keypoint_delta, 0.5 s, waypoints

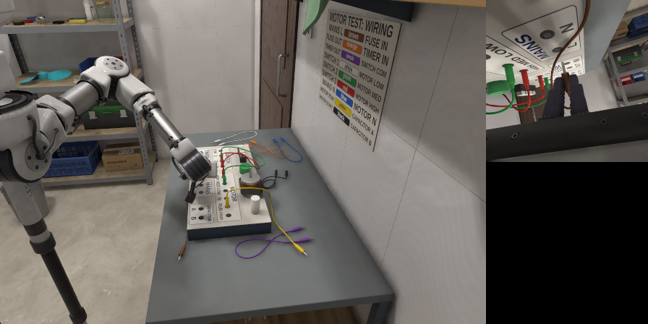R -149 536 870, -11 58 81, -99 -7 -8, 9. Base. Camera 636, -1 50 87, 100 1 0

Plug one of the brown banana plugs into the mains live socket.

R493454520491535469516521487
